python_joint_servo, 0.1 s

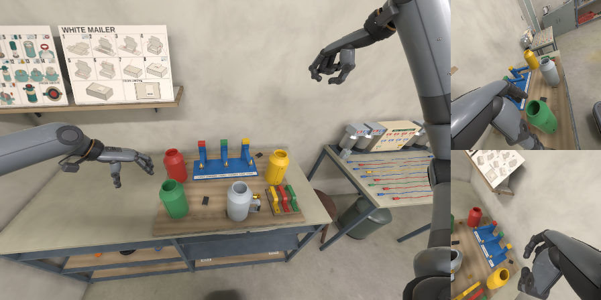R joints 59 68 -7 95 81 -102 6, 587 -345 642, 0 -1 -100, 91 41 0, 7, tips 17 30 107, 25 63 109, 6 44 75, -13 40 66. L joints 53 98 -56 117 121 -51 -30, 504 280 367, -10 -4 -99, -55 83 2, 91, tips 17 7 123, 28 -99 126, 6 -101 124, -17 -101 121. Torso joints 851. Base. Head -5 41. Camera 134 -7 794, 75 -6 -66, -9 -100 0
right.servo_j([1.022, 1.184, -0.125, 1.650, 1.420, -1.772, 0.112])
right.gripper.move(0.007)
right.move_thumb(0.017, 0.030, 0.107)
right.move_index(0.025, 0.063, 0.109)
right.move_middle(0.006, 0.044, 0.075)
right.move_ring(-0.013, 0.040, 0.066)
left.servo_j([0.930, 1.703, -0.983, 2.046, 2.109, -0.886, -0.531])
left.gripper.move(0.091)
left.move_thumb(0.017, 0.007, 0.123)
left.move_index(0.028, -0.099, 0.126)
left.move_middle(0.006, -0.101, 0.124)
left.move_ring(-0.017, -0.101, 0.121)
torso.move(0.851)
base.move(0.000, 0.000, 0.000)
head.move(-0.086, 0.721)

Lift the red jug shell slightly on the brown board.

right.servo_j([1.021, 1.185, -0.123, 1.650, 1.421, -1.773, 0.111])
right.move_thumb(0.018, 0.029, 0.108)
right.move_index(0.026, 0.064, 0.109)
right.move_middle(0.006, 0.044, 0.074)
left.servo_j([0.968, 1.542, -1.022, 1.937, 1.882, -0.855, -0.310])
left.move_thumb(0.016, 0.007, 0.123)
left.move_index(0.028, -0.104, 0.124)
left.move_middle(0.006, -0.102, 0.124)
left.move_ring(-0.018, -0.101, 0.121)
head.move(-0.085, 0.721)
